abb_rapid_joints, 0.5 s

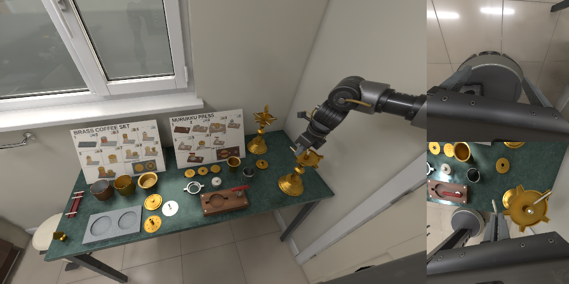R joints 96 62 -105 96 -72 1 -79, 525 -463 1104, 15 7 -99, 38 -93 -1, 4. L joints -17 10 -28 26 1 0 -73, 14 312 523, 11 -2 -99, 97 -21 11, 110. Torso joints 922. Base. Camera 130 -18 1623, 71 -16 -69, -22 -98 0
T_ROB_R: MoveAbsJ [96.3,62.0,-104.5,95.5,-71.6,0.8,-78.7], vmax, fine, tool0;
T_ROB_R: g_MoveTo 4.1;
T_ROB_L: MoveAbsJ [-17.0,10.3,-28.0,25.9,1.1,0.1,-72.7], vmax, fine, tool0;
T_ROB_L: g_MoveTo 110.0;
Set_torso [922.2];
Set_base [0.0,0.0,0.0];

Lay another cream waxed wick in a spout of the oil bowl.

T_ROB_R: MoveAbsJ [95.7,60.8,-106.2,77.8,-67.5,8.7,-106.6], vmax, fine, tool0;
T_ROB_R: g_MoveTo 0.0;
T_ROB_L: MoveAbsJ [-17.0,10.2,-28.0,25.7,1.2,0.3,-72.7], vmax, fine, tool0;
